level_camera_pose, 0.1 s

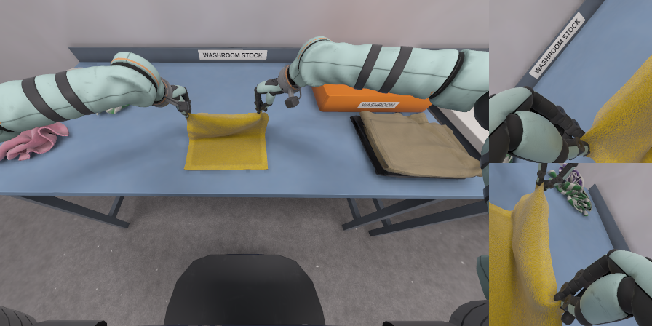R 55 344 405, -6 100 4, -80 -7 60, 0, tips 12 45 101, 19 46 106, 4 33 99. L -178 346 394, 1 100 7, -11 7 -99, 0, tips 14 -34 105, 18 -46 105, 4 -43 106. Base. Head 0 46. Camera 1274, 0 85 52, 100 0 0
R514586351494600504420493560000t500500500i500500500m500500500 L455586348501600507489507401000t500500500i500500500m500500500 B500500500 E500500

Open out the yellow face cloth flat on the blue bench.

R514590355494600505420493559000t506526482i496472484m501499500 L456590352501600508489508401000t505461475i497525485m500514492
